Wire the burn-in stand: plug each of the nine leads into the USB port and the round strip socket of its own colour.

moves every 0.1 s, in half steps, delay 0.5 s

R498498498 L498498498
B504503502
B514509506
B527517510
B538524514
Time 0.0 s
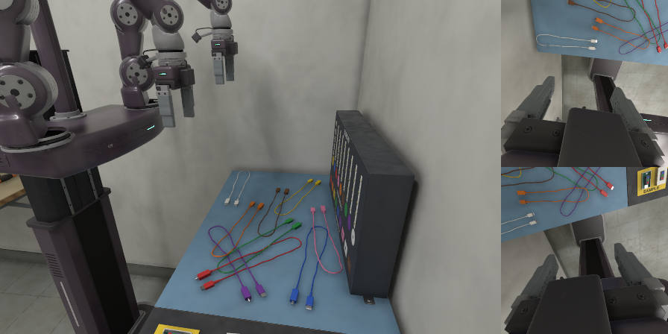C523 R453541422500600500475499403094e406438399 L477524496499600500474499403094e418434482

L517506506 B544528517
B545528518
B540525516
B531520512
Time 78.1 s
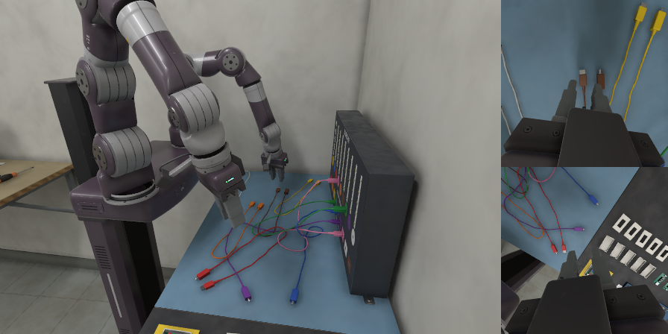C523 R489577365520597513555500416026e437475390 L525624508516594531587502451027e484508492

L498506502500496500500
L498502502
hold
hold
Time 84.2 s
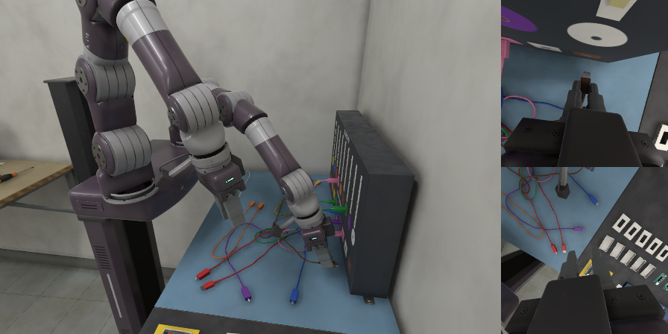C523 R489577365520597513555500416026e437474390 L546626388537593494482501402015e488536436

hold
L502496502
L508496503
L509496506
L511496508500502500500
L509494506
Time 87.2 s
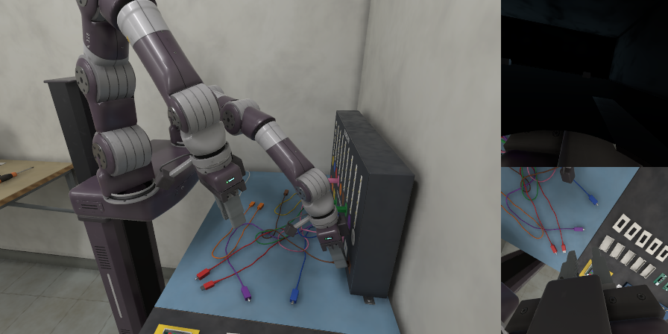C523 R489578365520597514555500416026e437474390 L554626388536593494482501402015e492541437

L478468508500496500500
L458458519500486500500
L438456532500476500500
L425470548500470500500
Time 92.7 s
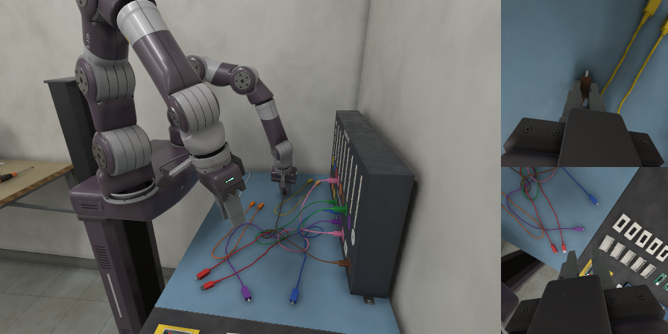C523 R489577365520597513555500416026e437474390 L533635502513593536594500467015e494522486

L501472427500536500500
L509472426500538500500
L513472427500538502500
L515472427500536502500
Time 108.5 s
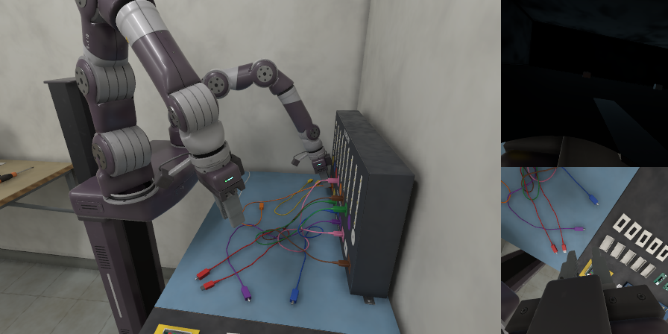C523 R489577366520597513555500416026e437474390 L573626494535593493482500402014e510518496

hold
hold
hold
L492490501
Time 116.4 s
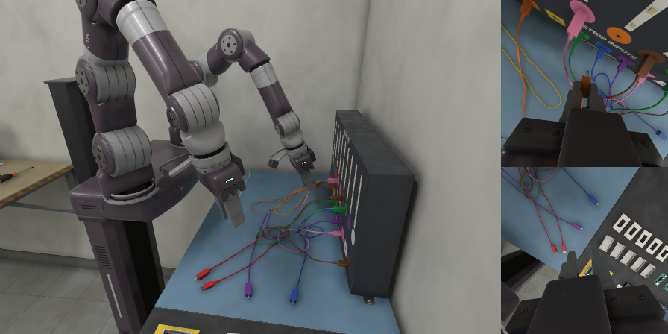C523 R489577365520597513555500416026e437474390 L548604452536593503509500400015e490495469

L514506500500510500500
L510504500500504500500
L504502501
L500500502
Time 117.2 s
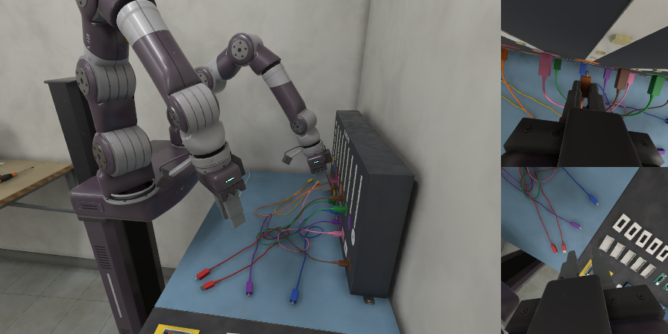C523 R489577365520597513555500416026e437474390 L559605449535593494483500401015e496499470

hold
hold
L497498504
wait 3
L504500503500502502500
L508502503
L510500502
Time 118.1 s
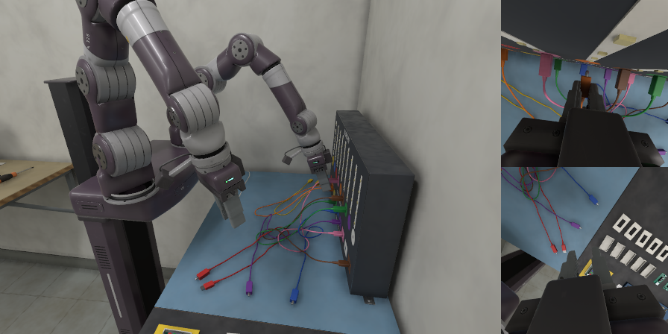C523 R489577365520597514555500416026e437474390 L559605449535593494483500401015e496499470

L508498501
L508498501502500500500
L510498500
L509498497
L508498499
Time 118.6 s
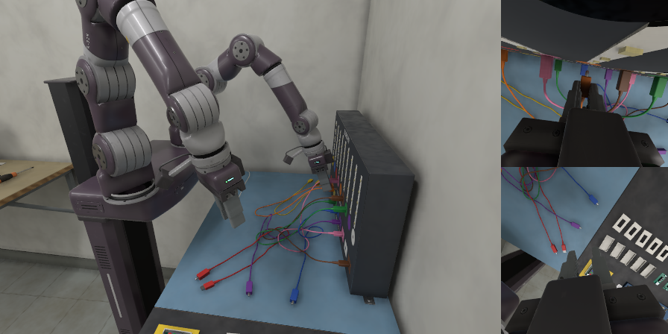C523 R489577365520597514555500416026e437474390 L559605450534594494483500402015e497500471

L516496499499500496500
L527494497497500491500
L535494496498500489500
L537494496498500489500
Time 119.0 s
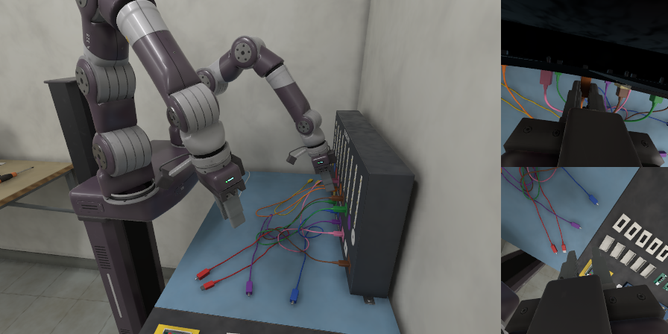C523 R489577365520597513555500416026e437474390 L562605449534594495483500402015e498501471

L531492497
L529492499
L518494499499500496500
L508496501498500500500
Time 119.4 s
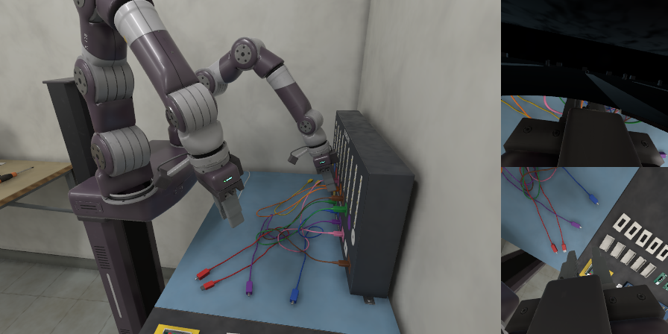C523 R488577365520597513555500416026e437474390 L563605449534594494482500402015e499502470

L502498502
L499498504500498500500
L499498504
hold
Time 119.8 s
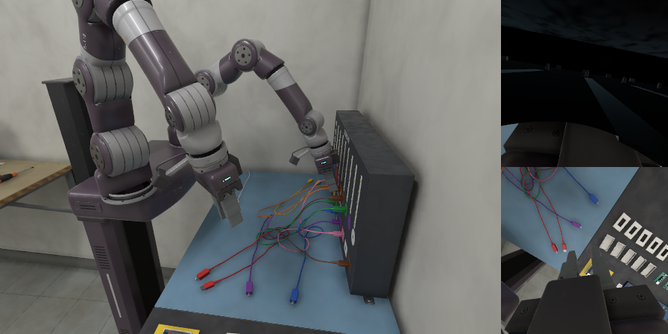C523 R488577365521597513555500416026e437474390 L564605449535593494482501402015e499503470

hold
L499500504500500500511
hold
hold
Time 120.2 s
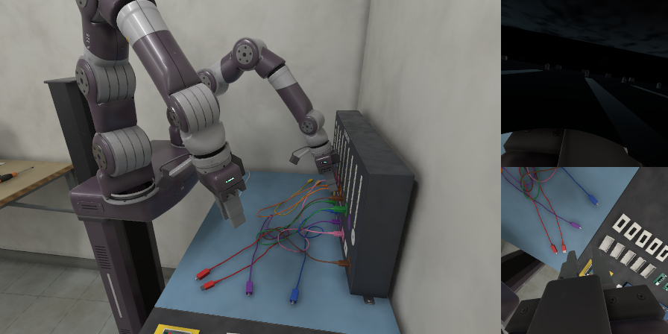C523 R489577365520597514555500416026e437474390 L564605449534594494482500402015e499502471

hold
L493488503
L485474503500498498500
L477464516500490500500
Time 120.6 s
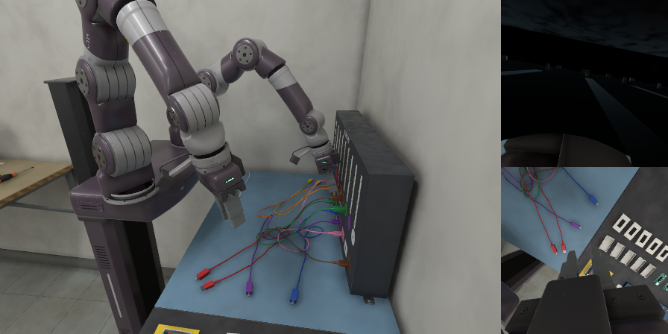C523 R489577365520597514555500416026e437474390 L564605449534594494482500402026e499502471

L473462538500480500500
L478476565500472500500
L492502588500468500500
L500518602500464500500
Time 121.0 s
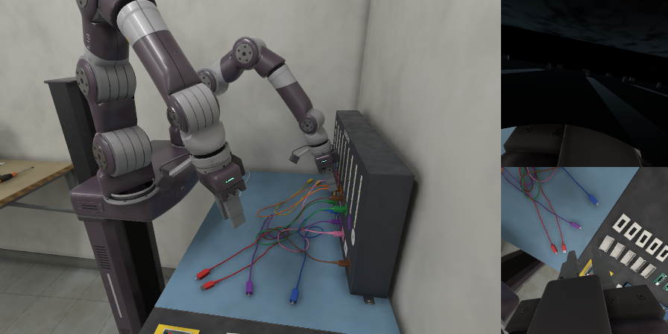C523 R489577365520597514555500416026e437474390 L564604449534594494483500402026e499501471

L501520606500464500500
L501518608500464498500
L499516606500464498500
L500518604500466498500
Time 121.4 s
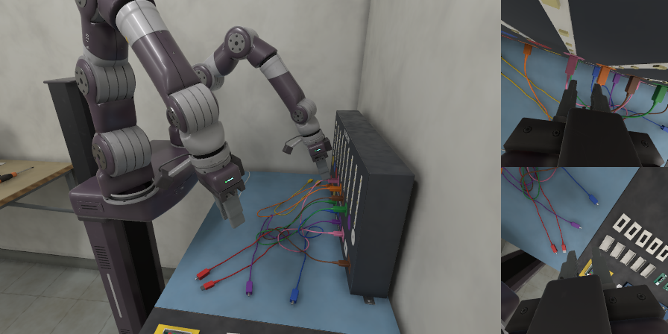C523 R489577365520597514555500416026e437474390 L559598460535594500499500400026e493495475

L502522604502466500500
L504528604502464500500
L506534603502464498500
L505542596502466498500
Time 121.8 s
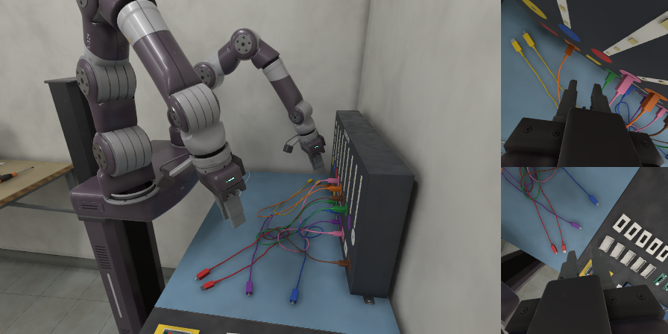C523 R489577365520597514555500416026e437474390 L560603485534593510529499404026e496496486

L507548589500466498500
L508552579500468498500
Re500502500 L507552566502472498500e533550530
L504548547502476500500
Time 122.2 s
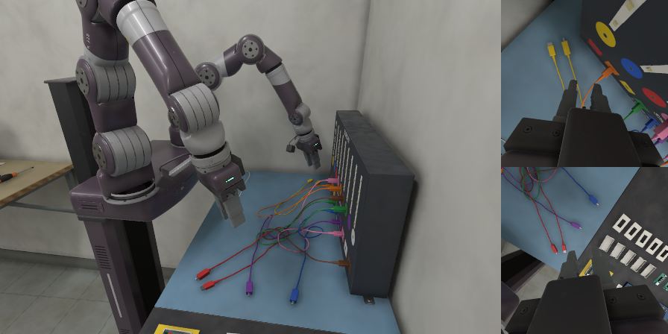C523 R489577365520597514555500416026e437474390 L560609505531593518551500414026e499499493

L503544531502480500500
L501534514502488498500
L499522506500494498500
L500512500
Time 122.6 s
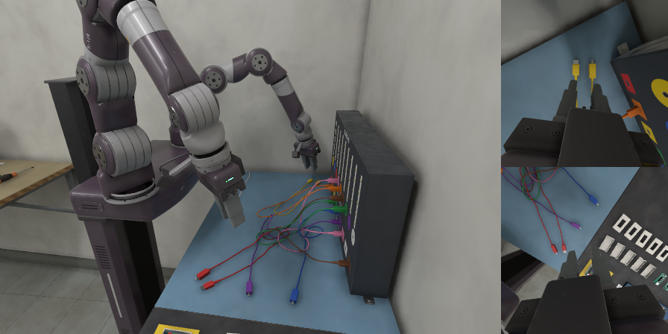C523 R489577366520597513555500416026e437474390 L562621525526593526572500430026e507511504

L500504500
hold
hold
hold
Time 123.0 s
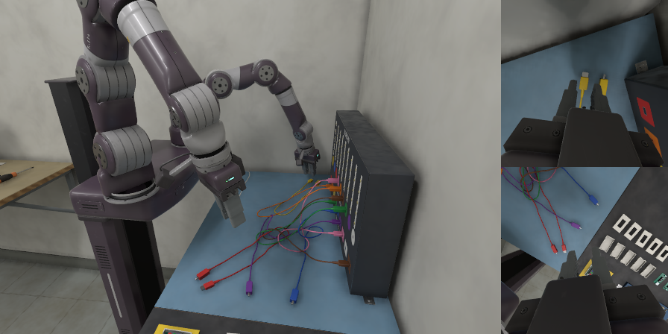C523 R489577366520597513555500416026e437474390 L562629529523593529579500438026e510519506

hold
hold
L498498498
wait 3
L496512499500498500500
L494526497
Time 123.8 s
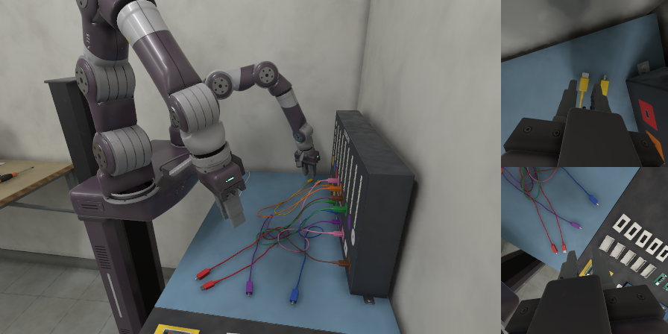C523 R489577366520597513555500416026e437474390 L563630529523593529579500438026e511519506

L496530497
L498524498
L498516500
L498510500
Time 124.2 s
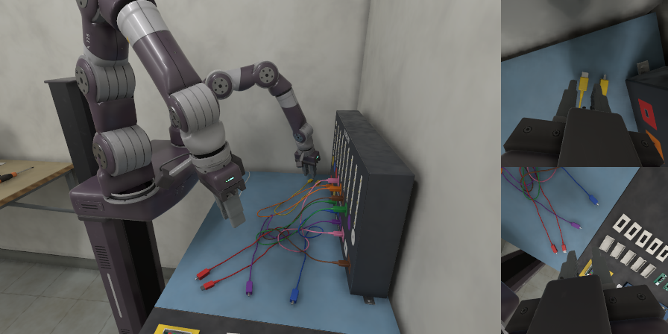C523 R489577366520597513555500416026e437474390 L563630529523593529579500438026e511519506

L498504500
L498502500500500500474
hold
hold
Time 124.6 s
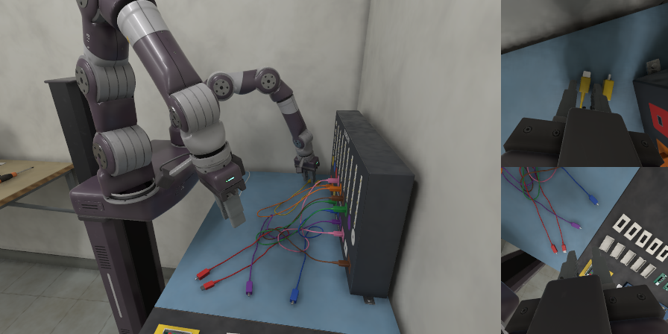C523 R489577366520597513555500416026e437474390 L562637529523593529579500439026e512525506

hold
hold
hold
L502486498
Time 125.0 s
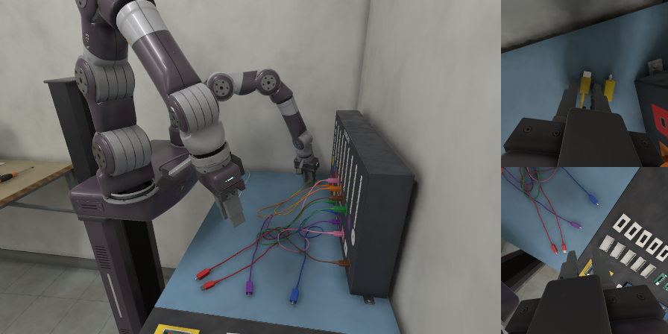C523 R489577366520597513555500416026e437474390 L562637529522593530579501439016e512526506

L502468498500504498500
L497450493500514498500
L493442482500526500500
L491442468500532502500
L490450454500534502500
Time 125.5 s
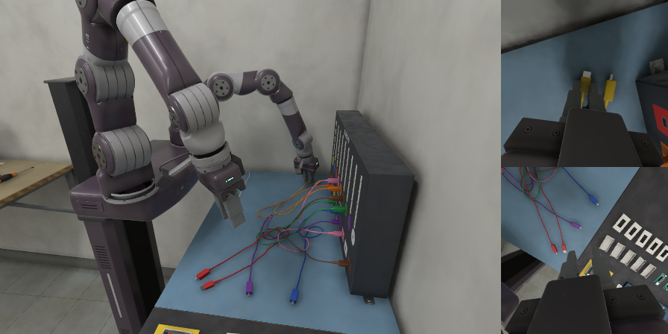C523 R489577366520597513555500416026e437474390 L562636529523593530579500439015e512525505

L490460443500534500500
L491466437500534500500
L490472433498536502500
L492478432498536500500
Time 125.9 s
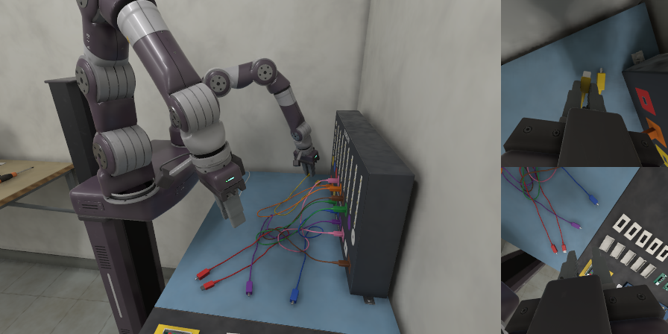C523 R489577366520597513555500416026e437474390 L562626526527593526570500428015e509517505

L492488430500536500500
L493494428500536500500
L495498428498534500500
L496504430498534500500
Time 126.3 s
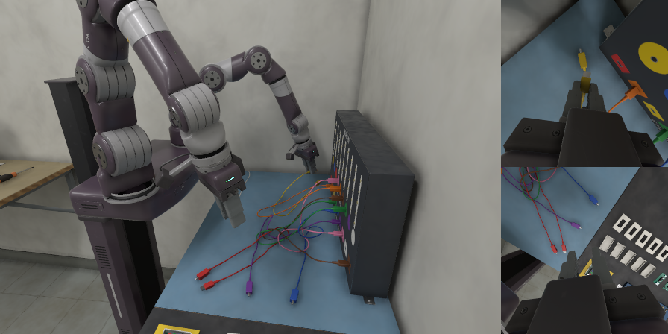C523 R489577365520597513555500416026e437474390 L561618514533593519549500413015e504507500

L495514434500534502500
L494524440500534502500
L500532455498530500500
L505534470498524500500
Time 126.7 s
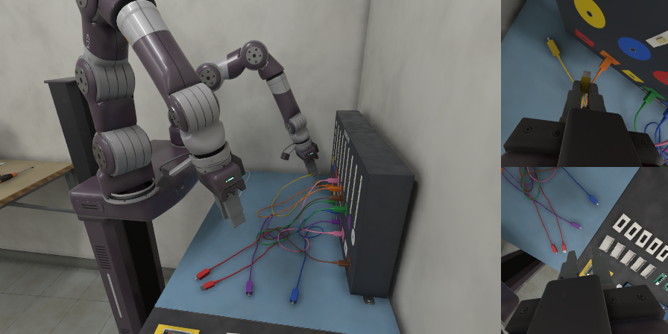C523 R489577365520597513555500416026e437474390 L560615498536593509524500403015e502503494

L513528482500520500500
L522516492500516498500
L519510497498510500500
L513506498
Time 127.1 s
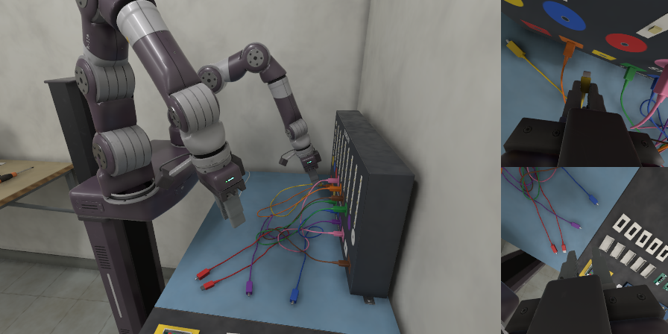C523 R489577365520597513555500416026e437474390 L559620484537593500498500400014e504505488

L504502501500502500500
hold
hold
hold
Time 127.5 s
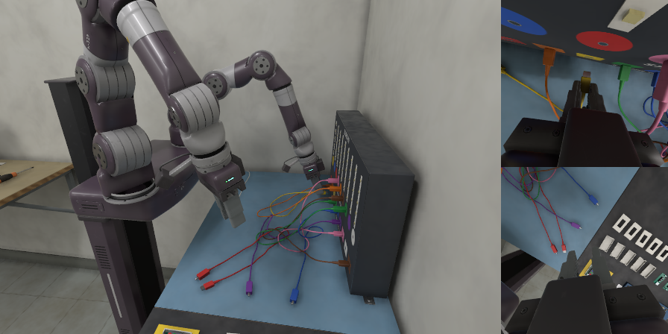C523 R489577365520597513555500416026e437474390 L563625480537593494484500401015e508511487

hold
hold
hold
L500498500500498502500
L502498500
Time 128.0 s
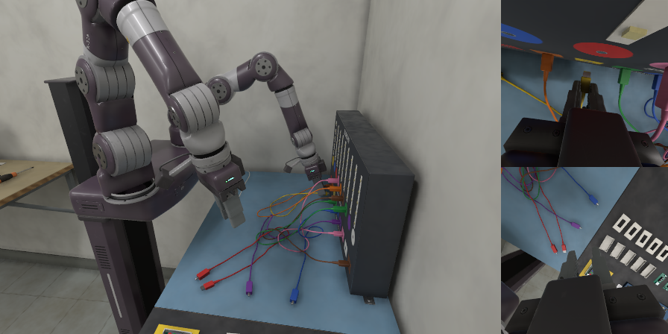C523 R489577365520597513555500416026e437474390 L564626480537593494483500401015e510512487

L504498503
hold
L500498502
hold
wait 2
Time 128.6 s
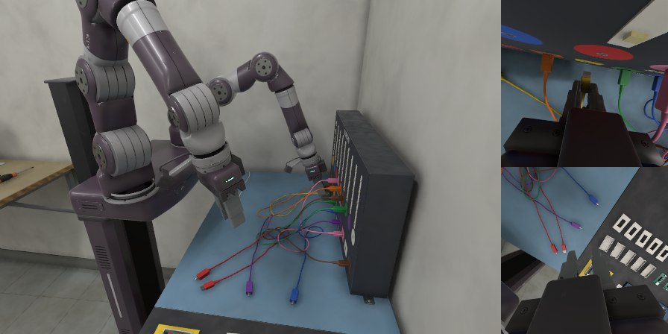C523 R489577365520597513555500416026e437474390 L565626480537593494484500401015e510512487

hold
hold
L500498500501500504500
Re502500498 L504498499e502504498
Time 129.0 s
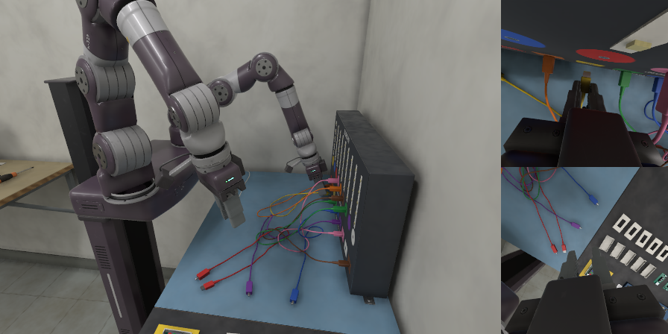C523 R489577365520597513555500416026e437474390 L565626481537593494484500401015e510512488

L508498499503500505500e498510498
L510492502
L513484504
L513494504
L512500502500500498500
L514500500499500496500
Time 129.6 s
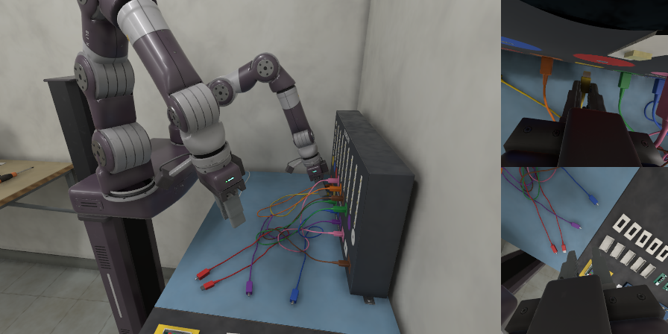C523 R489578365520597514555500416026e438473389 L566628480536593494483500401014e511513487

L525498498499500494500
L533496500499498492500
L535494498500498490500
L535494498
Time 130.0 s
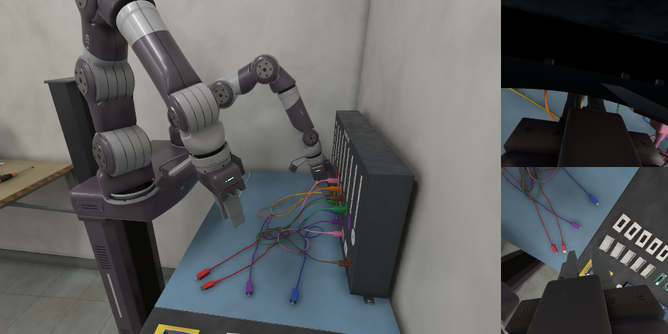C523 R489577365520597513555500416026e437475390 L569625480535593494483500401015e511514487

L526494501
L516496503501500494500
L503500505500500498500
L497500506500498500500
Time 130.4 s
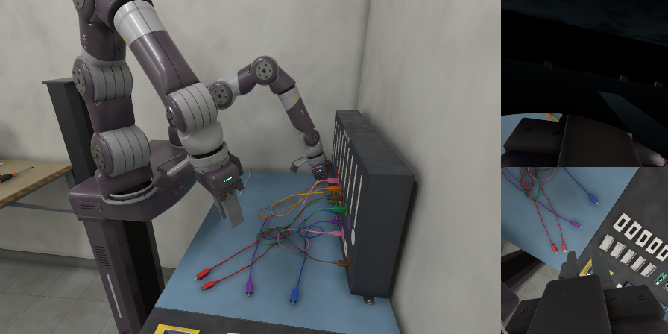C523 R488577365520597513555500416026e437475390 L570625479536593493483500401015e512515487

L493502507
hold
hold
L493502507502500500511
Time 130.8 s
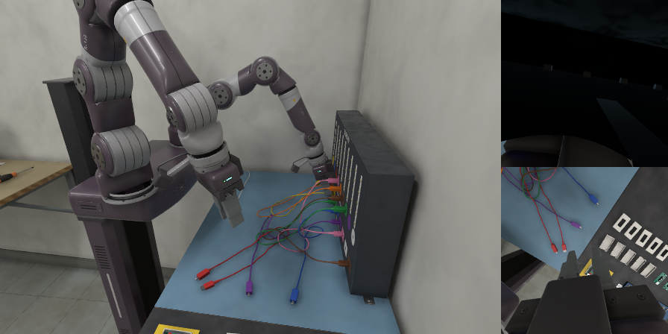C523 R489577365520597514555500416026e437475390 L571626479537593494483500401015e512515487

hold
hold
hold
R496500499 L498496502
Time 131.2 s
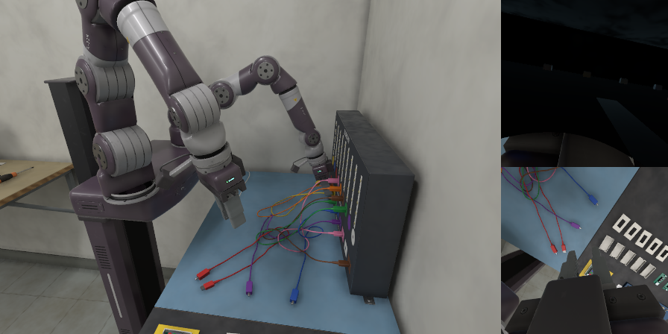C523 R489577365520597514555500416026e437475390 L571626479537593494483500401015e512514487

R484504501500502500500 L492480501
R469508503500506502500 L482464501500504500500
R469508503497518504500 L468448498500516500500
R475506504497528504500 L458438495498528500500
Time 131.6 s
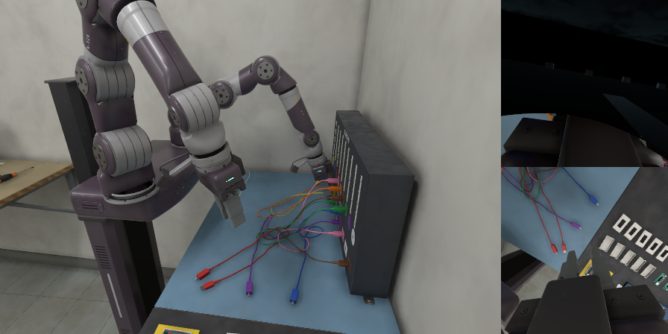C523 R489577366520597513555500416026e437475390 L570626480537593494483501401026e511514487

R477506504497534506500 L451438487498534500500
R477506502497536508500 L445438480498536500500
R477506502499536506500 L441442475500536502500
R477508502499538506500 L440446471500538502500
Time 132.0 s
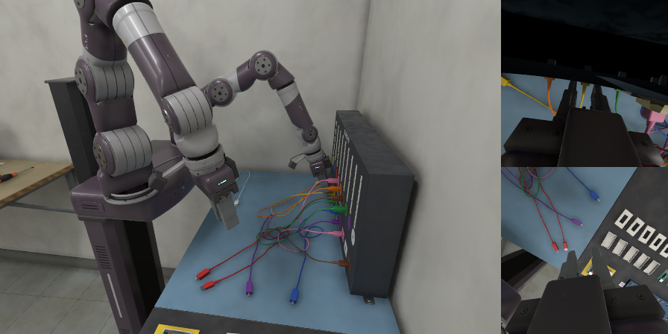C523 R485579366520597511549500413026e434474392 L567619480536593493478501402026e508507488

R477508502499538508500 L436456462500538500500
R477506502499536508500 L433464454498538500500
R475506502501536506500 L434472448498538502500
R475506502501538506500 L435480446500538502500
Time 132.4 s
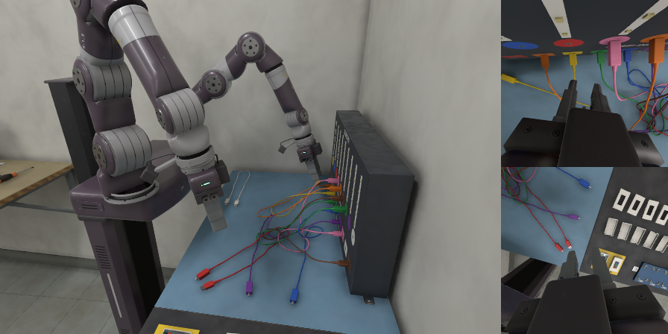C523 R480581366518598505524500403026e432474394 L555605476533593483453501412026e497495489

R477506502501538506500 L435486444500538502500
R479506502501536506500 L434488439498538502500
R479504502501532506500 L436490440498538500500
R481504503503528507500 L438492440498538500500
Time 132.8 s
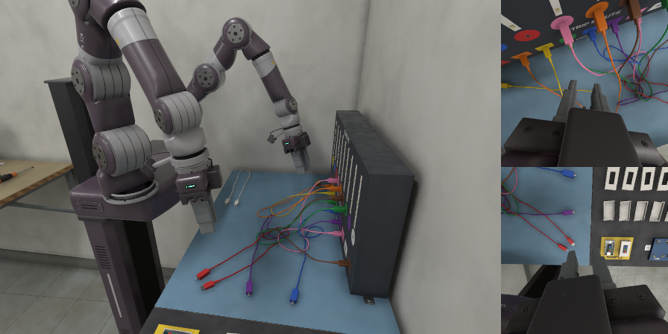C523 R476582367513599500499500400026e431473395 L543598468528593476433501426026e490488488

R486504501503524505500 L438494440500536502500
R487504502502518502500 L438496440500536502500
R487502502500510502500 L438498438498538502500
R489500502500506502500 L438498438498538502500
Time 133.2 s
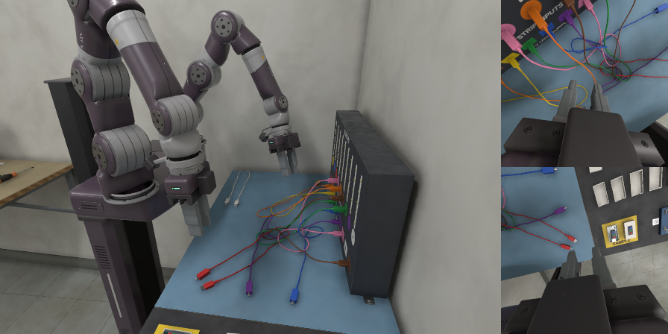C523 R471584367508600497471500404026e430473396 L529595455520593469415501448026e483483483

R494500501 L438500438498538500500
L440502439498538500500
L440504437500538502500
L440506437500536502500
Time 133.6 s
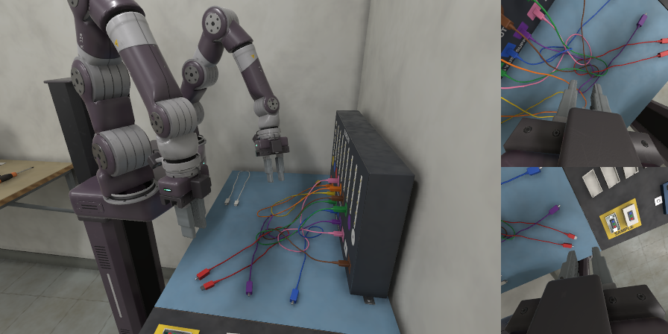C523 R468585367505600498456500410026e430473396 L516594441510593465404501473026e478481478

L442510437498536502500
L442514439498538502500
L444518437498538502500
L446522438498538500500
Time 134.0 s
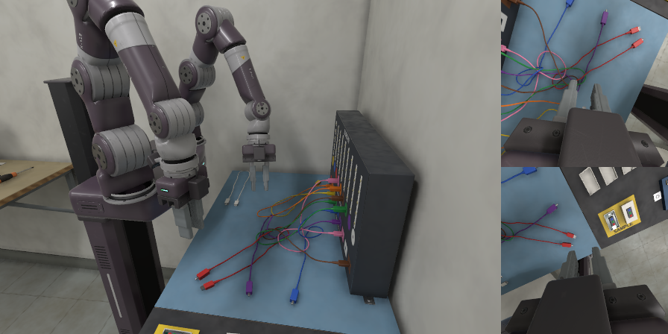C523 R467585367504600498454500411026e430473396 L503595427500593463400501502026e474482471

L450530438498536500500
L452538441498536502500
L457546444500538502500
L465552445498538500500
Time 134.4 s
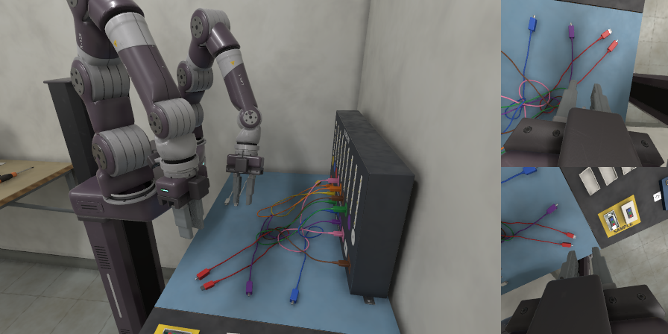C523 R467585367504600498454500411026e430473396 L490598413489593465404500529026e472484462

L469558448498536502500
L472560452498534502500
L476556461498532500500
L481550468498528500500
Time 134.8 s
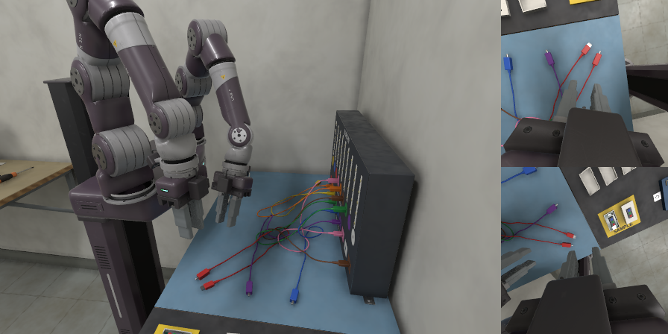C523 R467585367504600498454500411026e430473396 L479605400480593469416500555026e471492449

L486546477498522500500
L492538488498516500500
L497528495498512500500
L498518500
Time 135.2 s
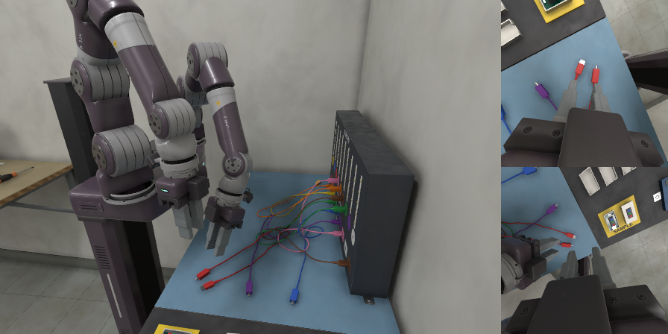C523 R467585367504600498454500411026e430473396 L473618388471593476434499575026e472505436

hold
L500502502
hold
hold
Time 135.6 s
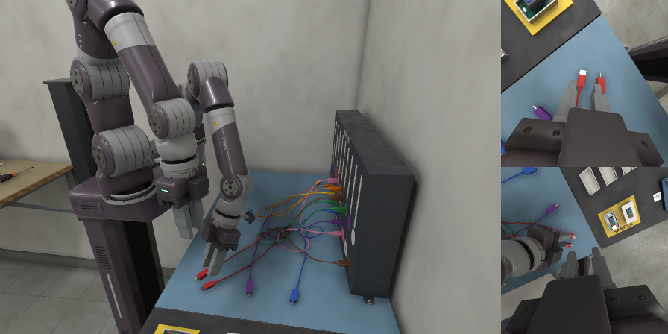C523 R467585367504600498454500411026e430473396 L471628384468593481447499585026e472516429

hold
L498498502
R497498504
R497498506 L499498504500502500500
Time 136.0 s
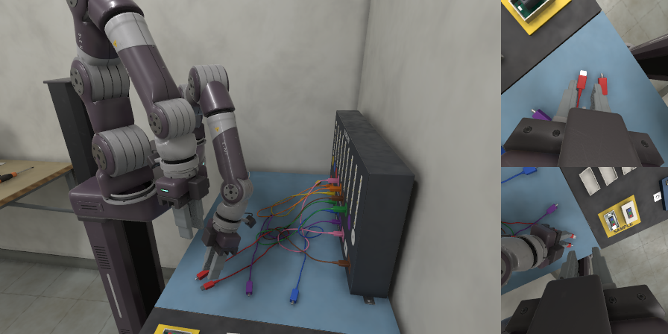C523 R467585367504600498454500411026e430473396 L471630384468593481448500586026e473518429

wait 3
L502510498
L505520497
L502524498
L500522500
